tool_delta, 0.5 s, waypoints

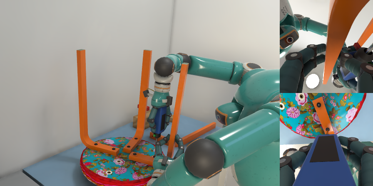R 96 419 925, -2 100 -2, 63 3 78, 36, tips 0 -25 145, 12 27 146, -12 28 146. L 162 453 897, 33 -50 80, -93 -3 37, 13, tips 0 23 144, 12 -7 146, -12 -7 146. Base. Camera 663, 2 30 95, 100 -7 0

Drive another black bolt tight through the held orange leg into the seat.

R500500508500500500485t500529487i500477492m500476492 L500500500500500500487t500473488i500519490m500525485 B500500500
